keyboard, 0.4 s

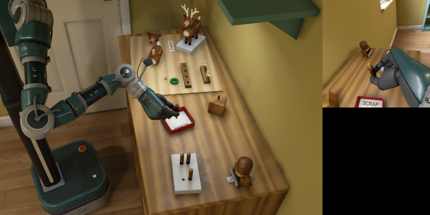R 52 866 804, 75 64 19, 25 -1 -97, 2, tips 16 34 124, 16 57 125, 7 45 62, -10 43 55, -22 42 51. Base. Camera 1028, 0 72 69, 100 0 0

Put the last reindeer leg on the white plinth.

> a7 f8 s90 e5 x2
